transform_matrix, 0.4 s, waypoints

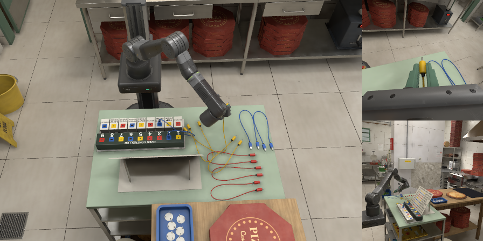R 420 488 153, -69 49 -53, 36 87 34, 14. Base. Camera 1491 225 1536, -58 1 -81, 3 100 -1
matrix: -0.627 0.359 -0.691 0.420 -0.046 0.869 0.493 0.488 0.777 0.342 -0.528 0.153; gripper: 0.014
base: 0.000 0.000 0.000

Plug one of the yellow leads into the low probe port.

matrix: -0.723 0.559 -0.405 0.481 -0.004 0.583 0.812 0.505 0.691 0.589 -0.420 0.266; gripper: 0.000
